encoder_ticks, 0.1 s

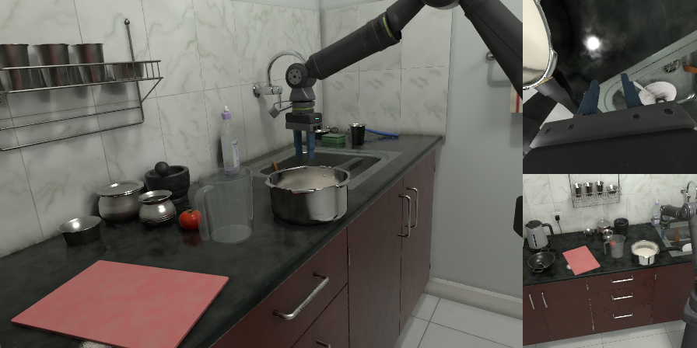R joints 42 47 65 2 68 -70, 503 -431 266, 1 3 -100, 45 -89 -2, 40. Camera 769 630 528, -12 -95 -28, -99 15 -8
2529,2587,2782,2069,2827,1252,40

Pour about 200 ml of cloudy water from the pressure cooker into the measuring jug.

2473,2564,2788,2068,2849,1394,40
